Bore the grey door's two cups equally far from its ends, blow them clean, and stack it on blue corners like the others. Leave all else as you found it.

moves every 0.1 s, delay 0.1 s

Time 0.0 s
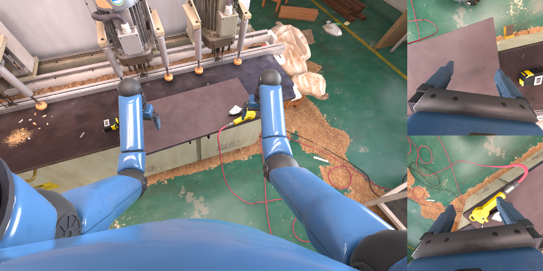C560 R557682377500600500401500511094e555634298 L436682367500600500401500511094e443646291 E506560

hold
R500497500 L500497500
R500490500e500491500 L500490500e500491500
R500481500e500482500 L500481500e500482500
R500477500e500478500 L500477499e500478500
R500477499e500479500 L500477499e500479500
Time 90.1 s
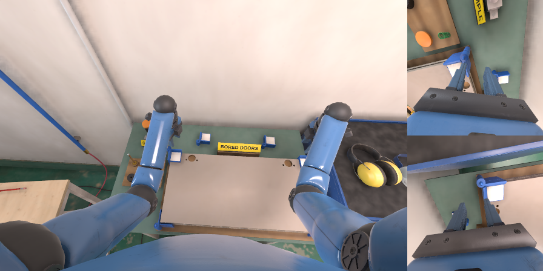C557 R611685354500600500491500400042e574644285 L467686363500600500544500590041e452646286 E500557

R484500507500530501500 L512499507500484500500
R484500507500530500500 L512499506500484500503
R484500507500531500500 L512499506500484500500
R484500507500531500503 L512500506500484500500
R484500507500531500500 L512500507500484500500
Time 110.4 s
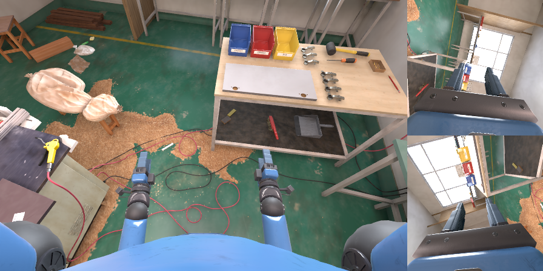C557 R563683343510521597491598480050e549648210 L438684342495509599496400509047e448648210 E500557

B484531574
B485530570
B486528567
B488525561
B490522552
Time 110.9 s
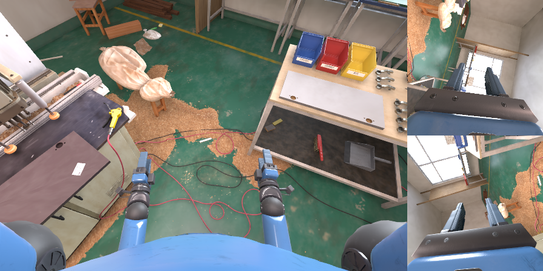C557 R563683343510520597491598480050e550648210 L438684342495509599496400509047e450648210 E500557

B492518542
B494513533
B496509522
B498505511
B500503506
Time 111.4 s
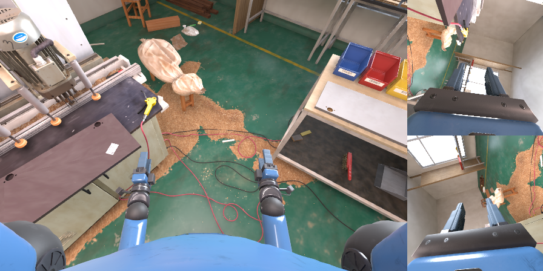C557 R563683343510520597491598480050e550648210 L438684342495509599496400509047e449648210 E500557

B502505512
B504510524
B506516536
B508521546
B508525554
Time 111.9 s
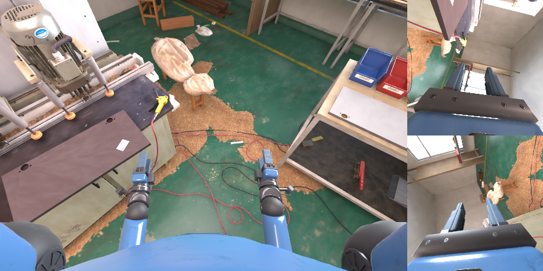C557 R562683343510520597491598481050e547648212 L437684342495509599497400509047e446648210 E500557

B509528562
B510530568
B510532572
B510533575
B510533576
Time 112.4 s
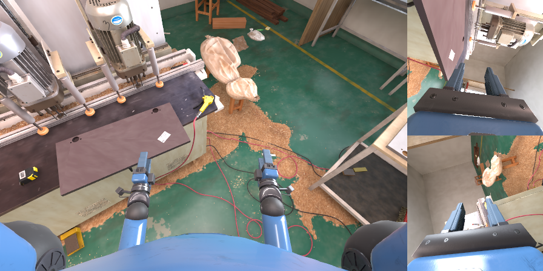C557 R562683343510520597491598480050e549648210 L438684342495509599496400509047e448648210 E500557

B510533575
B510532572
B509530567
B508526560
B508523553
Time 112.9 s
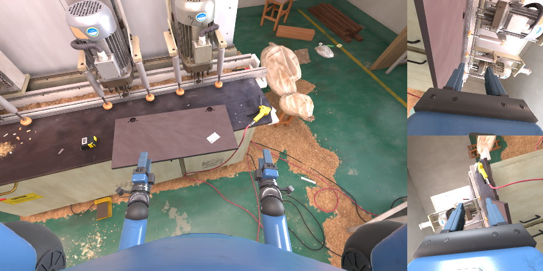C557 R563683343510521597491598480050e550648209 L438684342495509599496401509047e449648210 E500557

B507519544
B505515534
B503509523
B502504512
hold
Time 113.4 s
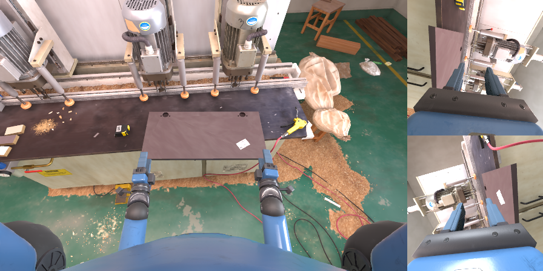C557 R563683343510521597491598480050e550648209 L438684342495509599496401509047e450648210 E500557

hold
hold
hold
hold
R498508501504499498500 L500508502502501500503
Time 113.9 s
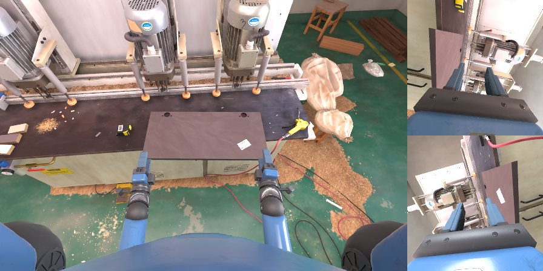C557 R562683343510520597491598480050e548648210 L438684342495509599496400509047e448648211 E500557

R498518502508497497500 L504517504504502501500
R497527504509496496500 L507526506505503502500
R496533505510495496500 L508532508505503502500
R495538505509495497500 L508538509504503501500
R494541505506495498500 L507541509502503501500
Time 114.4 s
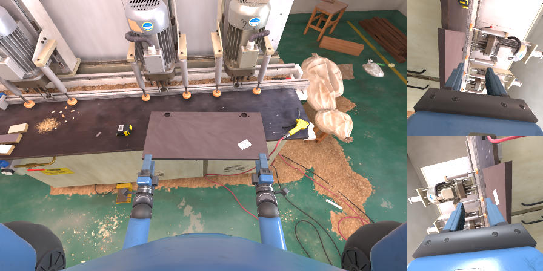C557 R561694345505506600498600494050e549651218 L440695345499502600499400502050e447651219 E500557

R496539505503497499500 L504538508
R499534504501499499500 L501532506
R500526503 L501524504
R500518503 L501517502
R500509501 L500509501
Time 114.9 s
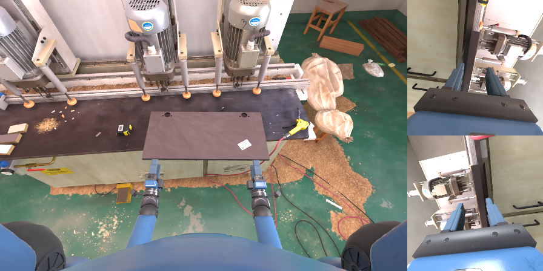C557 R560714347501499600500600501050e551655237 L442714349501500600500400500050e446655238 E500557

hold
hold
hold
R500500500
hold
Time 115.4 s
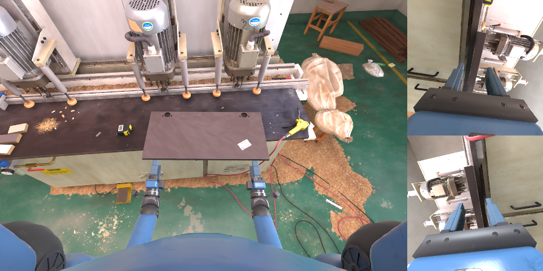C557 R560716348501500600500600500050e551655238 L442716349501500600500400500050e446655239 E500557

hold
hold
R500500509 L500500508
R500500518500500500495 L500500518500500500494
R500500526 L501500526
R500500529500500500492 L501500529500500500491
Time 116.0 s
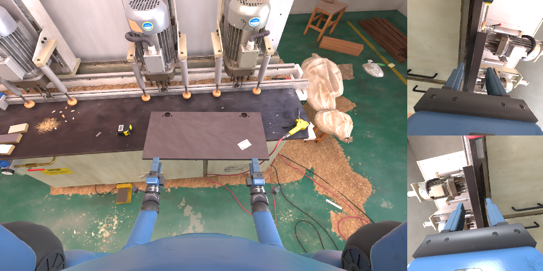C557 R560716353501500600500600500050e552655242 L442716355501500600500400500050e445655243 E500557

R500500526 L500500526
R500500520500500500495 L500500521500500500488
R500499515 L500499515
R500499512 L500499511
L500500506
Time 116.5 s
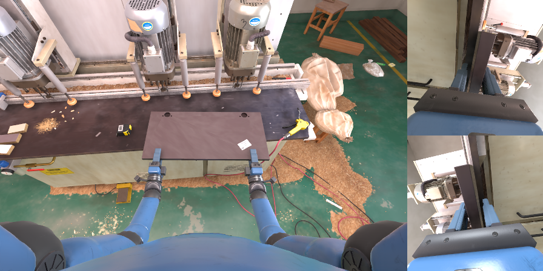C557 R560716365501499600500600501037e554655254 L443716366501500600500400500035e444655255 E500557

R500500502 L500500502
hold
R500499500499500500464 L500500500500500500464
hold
L500499500
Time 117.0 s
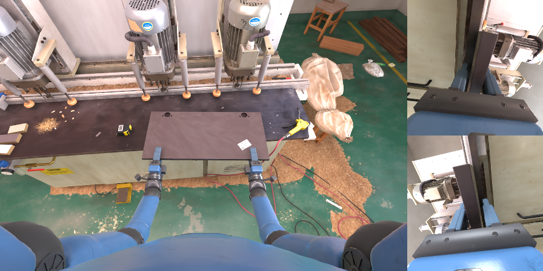C557 R560716366501500600500600500037e554655256 L443716367501500600500400500035e444655258 E500557

hold
hold
hold
R500499500501500500500 L500499499
R500493500503500500500 L500494499503500500500
R500487500506500500500 L500487499506500500500
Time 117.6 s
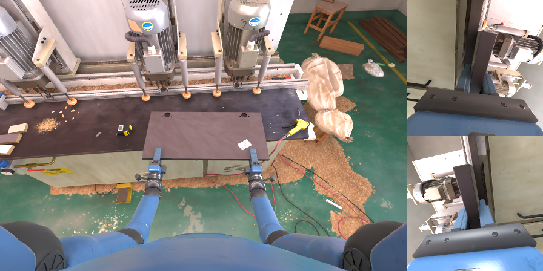C557 R560716366501500600500600500023e554655256 L443716367501500600500400500022e444655257 E500557

R500479500510500500500 L500479499509500500500
R500472498512500500500 L500473498512500500500
R500466496512500500500 L500468497513500500500
R500464494511500500500 L500463494511500500500
R499463490509500500500 L499461490510500500500
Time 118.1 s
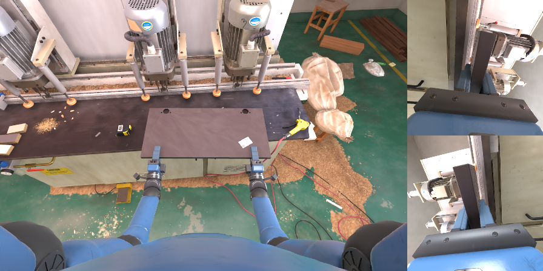C557 R560708365501493600501600507023e553655249 L443709366501494600499400494022e445655251 E500557

R499461486509500500500 L498460485509500500500
R498460479509500500500 L497459478509500500500
R497460474509500500500 L497461472509500500500
R497464472 L496464471509500500500
R497466474507500500500 L496466473
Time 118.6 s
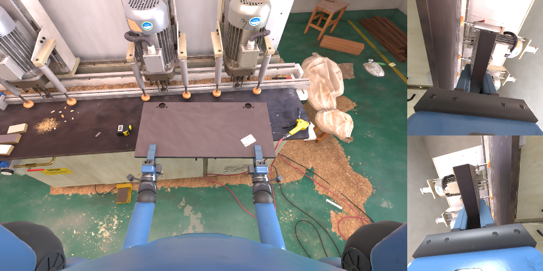C557 R559689355501487599500599513023e551653227 L441689355501488599500401488022e446653227 E500557

R497471479507500500500 L497470477508499500500
R498475483 L497475482
R499480486507500500500 L498480486
R499484490 L498483490
R499488494 L499488494506500500500
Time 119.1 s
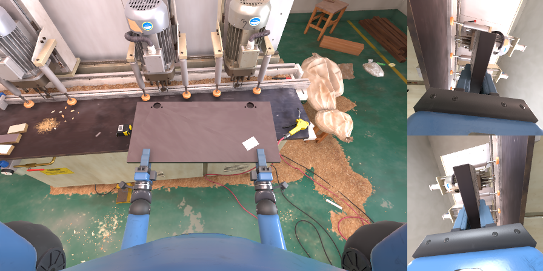C557 R557679346500485599500599515023e550651217 L440679346500485599500401485022e448651217 E500557

hold
hold
hold
L500495498
hold
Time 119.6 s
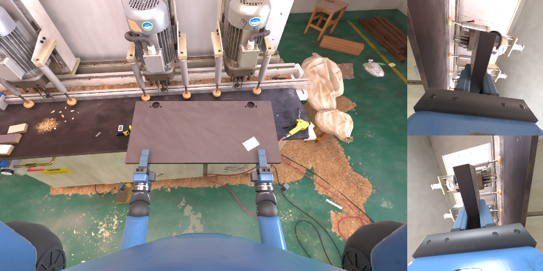C557 R557677344500484599500599516023e550650215 L440677345500485599500401485022e449650215 E500557

B500499499
B499497494
B498493484
B497489472
B495484461
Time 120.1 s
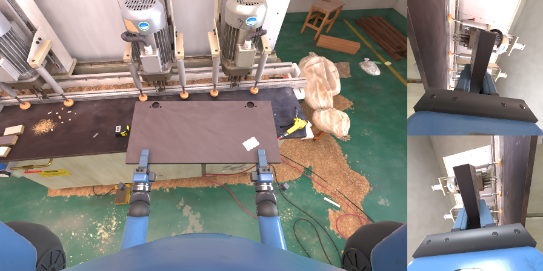C557 R557677344500484599500599516023e551650215 L440678344500485599499401485022e450650215 E500557

B494480452
B493477443
B491475436
B490472431
B490471427
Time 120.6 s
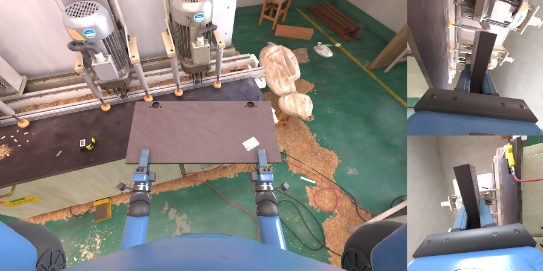C558 R557677344500484599500599516023e550650214 L440678344500485599500401485022e449650215 E500557

B490471425
B489471424
B490471426
B491472429
B491474435
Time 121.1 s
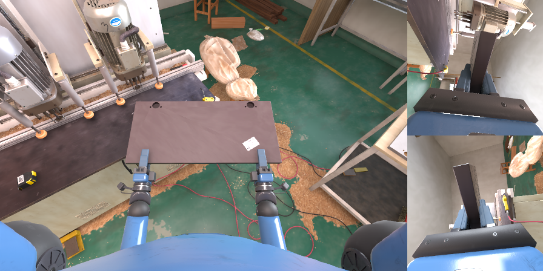C557 R557677344500484599500599516023e549650215 L440678344500485599500401485023e448650215 E500557

B492476441
B494480449
B495484459
B496488469
B498492479
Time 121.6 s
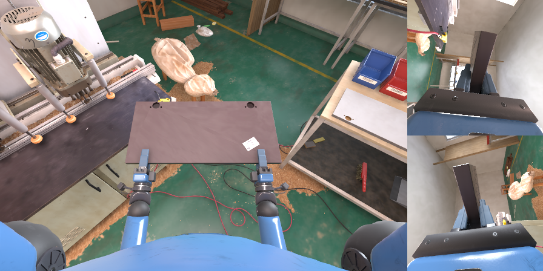C557 R557677344500484599500599516023e549650214 L439677345500485599500401485023e448650216 E500557

B499496491
L498495499507500500500 B501497494
B503495487
B505491474
L502494499 B507486463
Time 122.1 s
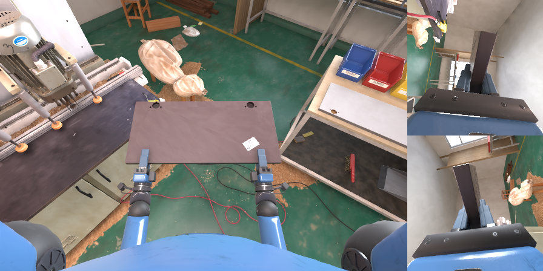C557 R557677345500484599501599516023e551650216 L440678345500484599499401484023e450650216 E500557

B509481453
R505496498506500501500 B511478445
R503496498 B512475437
B512473432
R500494498506500500500 L499495498506500500500 B512472428
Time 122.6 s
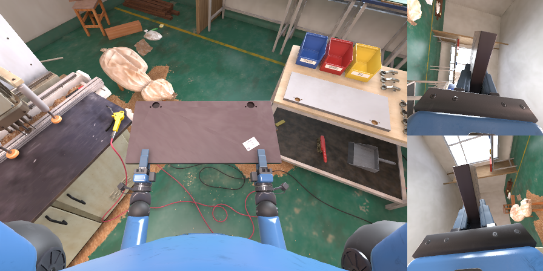C557 R557677344501483599500599517023e551650214 L440677344500483599500401483023e450650218 E500557

L500494497507500500500 B513472425
L501493497507500501500 B513471424
B513472426
B513473429
R500494497504500501500 L499495497506500501500 B512475434
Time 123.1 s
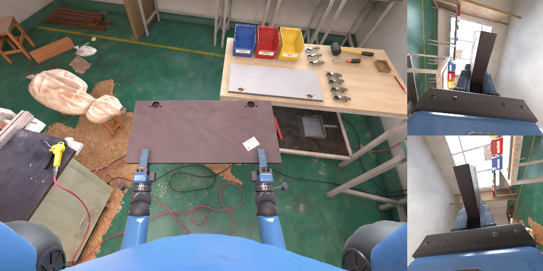C557 R557677344501482598500598518023e550650215 L440677344500482598500402482023e448650216 E500557

R499494497 B511477441
R499494497505499501500 B509480449
R499494497506499501500 B508484458
L498494497506500502500 B506489468
B504493479
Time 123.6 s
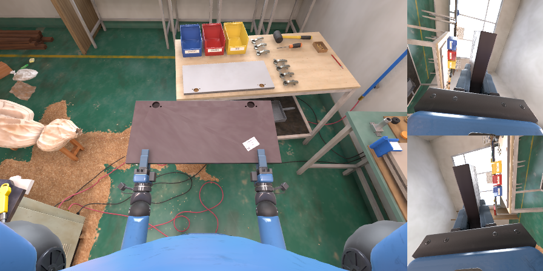C557 R557678344500482598500598518023e549650215 L439677344500481598500402481023e448651217 E500557

B502497491
B502499494
B505498487
R500494498505500501500 B510496475
B515495463
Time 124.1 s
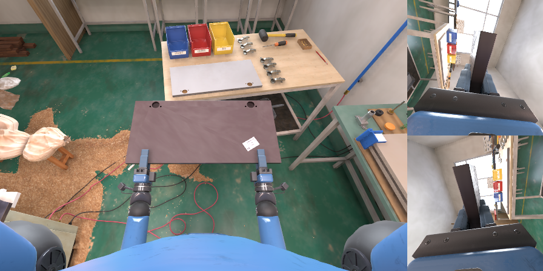C557 R557677345500482598500598518023e551650217 L440677345500481598500402481023e449651217 E500557

B519493453
B523491445
B525490438
L500495498505500502500 B527490432
B528489427
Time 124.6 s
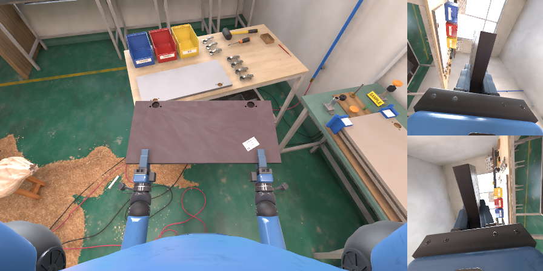C557 R557677344500482598500598518023e550650215 L440677344500481598500402481023e449651216 E500557

R501494497505500502500 L500494497505500503500 B529488424
B529488425
B529489426
L500496498504500503500 B528489429
B526490433
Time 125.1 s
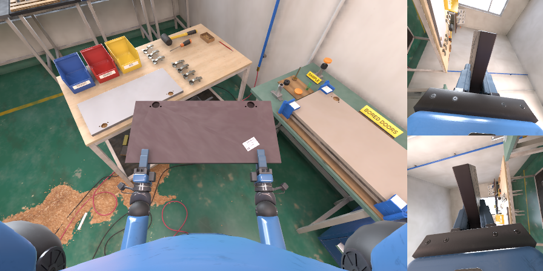C557 R557678344501482598499598518023e550650215 L440677344500481598501402481023e449651216 E500557

R500492497505500502500 B523491440
B520493447
R500493496505499502500 B517494456
B513496467
L499495497505500503500 B509497477
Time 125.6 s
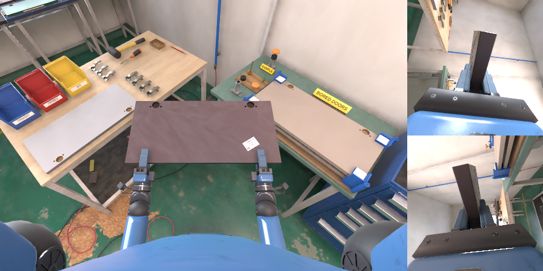C557 R557677344501483599499599517023e549650215 L440677344501482598501402482023e448650217 E500557

B505499489
R499493497505500502500 L498494496505500503500 B503500494
B504502489
B508504477
B513506465
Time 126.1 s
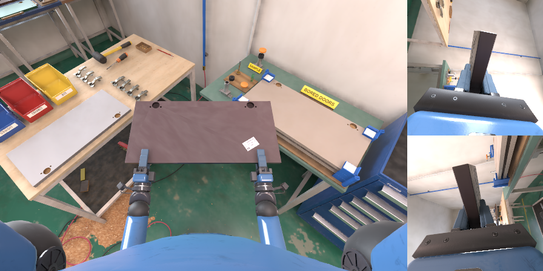C557 R557677345501483599499599517023e549650216 L440677345500483598501402483023e448650218 E500557

B517508455
R501496502504500502500 L500497502504500504500 B521509447
B524510439
B526511433
B527511428
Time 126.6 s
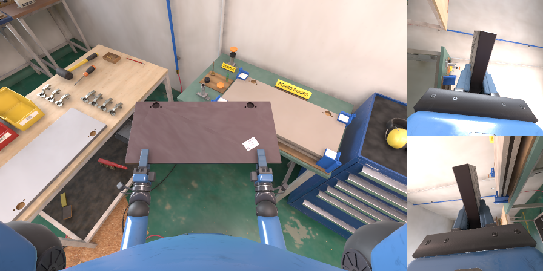C557 R557677345501484599499599516023e550650215 L440677345501484599501401484023e449650216 E500557

B528511425
L501495498504500504500 B528512424
R501495499504500502500 B528512426
R500494498 B528511427
L500495498505500503500 B526511432
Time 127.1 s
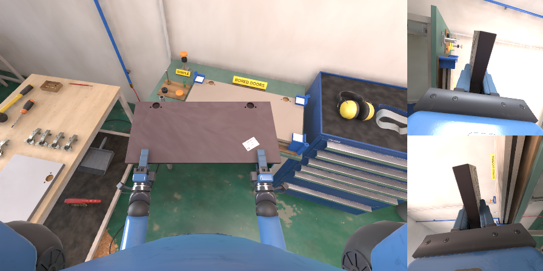C557 R557677345501485599499599515024e549650215 L440677345501485599501401485023e448650218 E500557

R501494498 B523510439
B520509446
R501493497505499502500 L500494496504499503500 B517507454
B513506464
R500494496505500502500 B509504475
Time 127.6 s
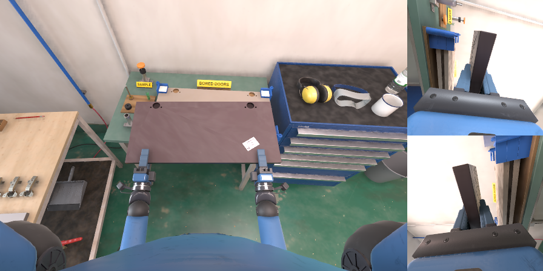C558 R557677344500486599499599514024e549650214 L440678344500486599501401486023e448650215 E500557

B504503486
hold
hold
hold
L500495498505500503500
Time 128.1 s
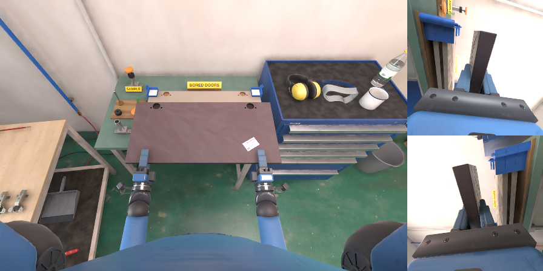C557 R557678344501486599499599514024e550650214 L440677345500486599501401486023e449650215 E500557

hold
R500494500
hold
L499494498
hold
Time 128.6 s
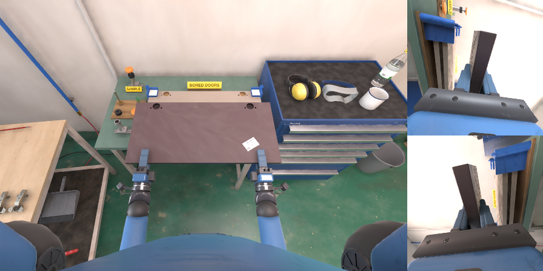C557 R557678344501486599499599514024e550650214 L440678344500487599501401487023e449650214 E500557

hold
R501497508499500503500 L501497507498500505500
R501498518 L501498518
R501496527 L501498527503500504500
R501495533 L501498533
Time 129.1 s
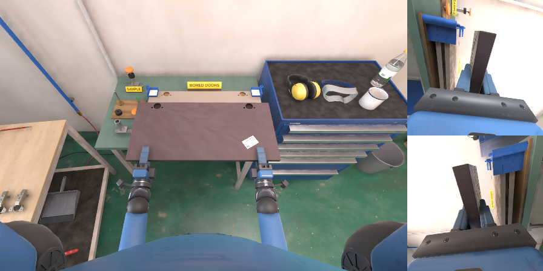C557 R557679350501491600499600509024e550652221 L440678351501493600502400493023e448652220 E500557

R501495539 L501497539
R501496542 L501497542
R501495544504500502500 L501496543505500504500
R501494544 L501496543
R501495541 L502497541505501504500
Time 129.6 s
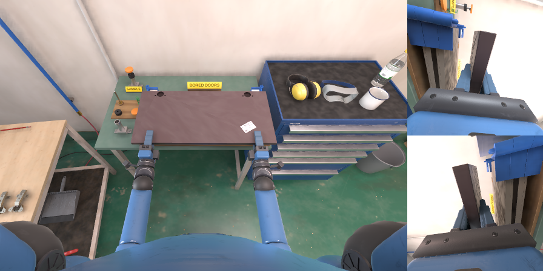C557 R558680371501492600499600508024e552655237 L441679371500493600502400493023e445655237 E500557

R501498537505500502500 L502499537504501504500
R501502528503500502500 L501504528503500504500
R500505519503500502500 L501508519503500503500
R500506511503500502500 L500508510503500504500
R499503506 L500504506
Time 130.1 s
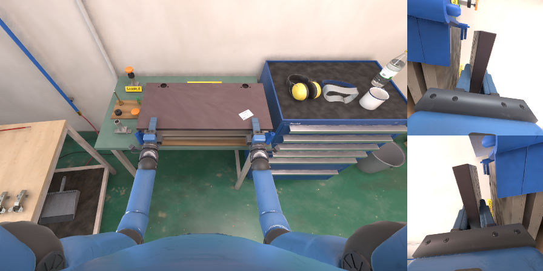C558 R559684389501494600499600506024e553654257 L441684390501496600502400496023e444654256 E500557

R499497502504500502500 L500500501
L500495498505500504500
R500492498
hold
hold
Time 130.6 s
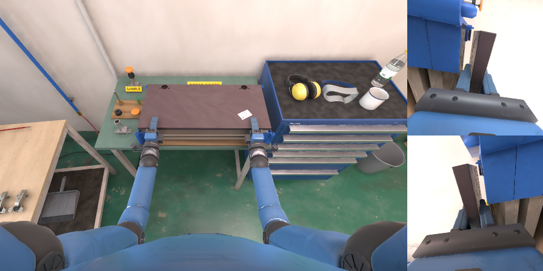C557 R559687392501497600499600503024e554654261 L441687392500498600502400498023e444654260 E500557

hold
R500494498 L501497498
R501497499504500502500 L501499498504500503500
R500498499 L501499497503500504500
R500497498503500502500 L500498497503501504500
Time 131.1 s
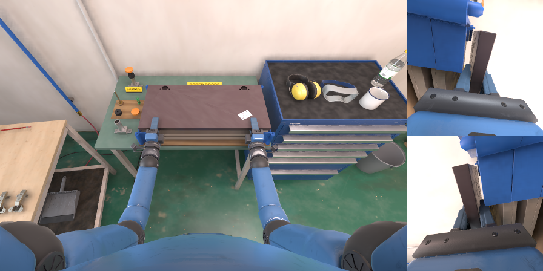C557 R559689392501498600499600502024e554654261 L442688393500499600502400499023e444654261 E500557

R500496497503500502500 L500498497503501503500
R500496497502500502500 L500497497503500503500
R500496497502500502500 L500497497503500503500
R500498497502500502500 L500498497502500503500
R499499497501499502500 L500498497502500503500
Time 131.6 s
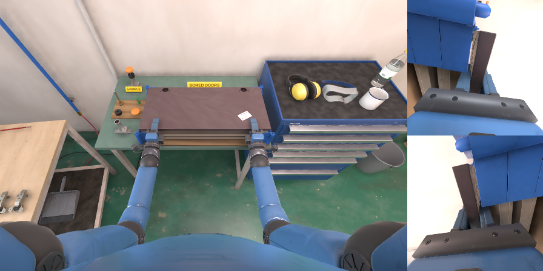C557 R559690393501502600499600498024e554654261 L442690393500504600501400504023e444654261 E500557

R499499497501499502500 L500498498502500503500
R499499497501499502500 L500499498501500503500
R499500497500500502500 L499499498500500504500
L499499498
R500500497
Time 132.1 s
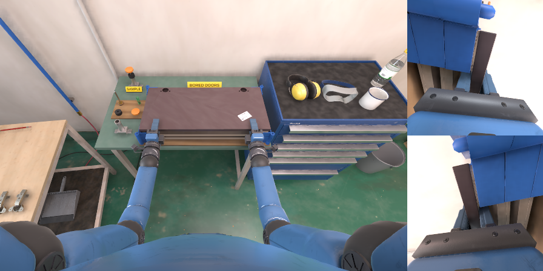C557 R559691393501504600499600496023e554654262 L442691393500504600501400504022e444654262 E500557

L500499498
hold
hold
hold
R499500498500499502500 L499499498500500503500
R499503498502499499510 L499501499502500498510
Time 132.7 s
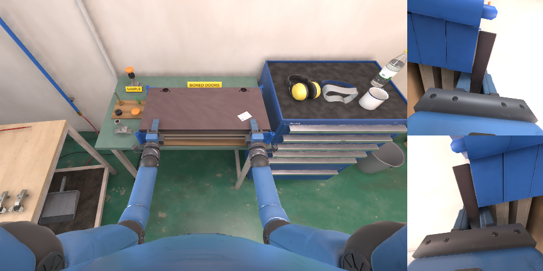C557 R559691393500504600499600496023e554654262 L442691393500504600501400504022e444654262 E500557

R499503498502499499506 L499501499502500498506
hold
hold
hold
hold
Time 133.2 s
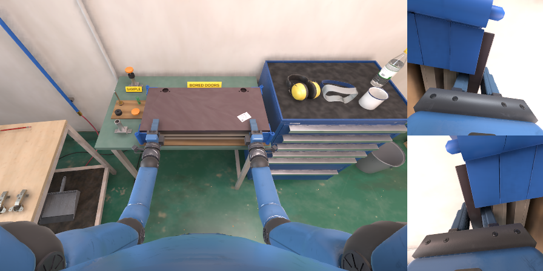C557 R559692393500502600500600498029e554654264 L441692393500502600500400502029e444654264 E500557

R500501497 L500499497
R500500491 L500499491
R500500485 L500499485
R500500482 L500499481
R500501482 L500499481
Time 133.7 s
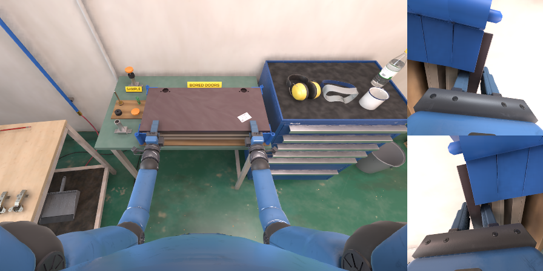C557 R559692389500502600500600498029e554654260 L441692390500502600500400502028e444654260 E500557

R500502486501500499500 L500501486501500499500
R501504490 L501503490
R501504489500500500500 L501503490500500500500
R500501488 L501499487
R500501484 L500500483
